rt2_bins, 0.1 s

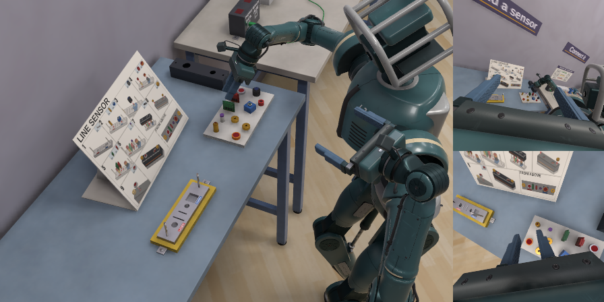R 444 -291 186, 49 13 -86, 12 -99 -8, 32. L 238 267 531, 59 -80 -7, -78 -59 20, 110. Base. Camera 493 1111 1388, -1 -69 -72, -100 8 -6

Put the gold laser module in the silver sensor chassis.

0 130 125 112 123 130 123 180 128 128 128 128 128 128 0 128 128 128
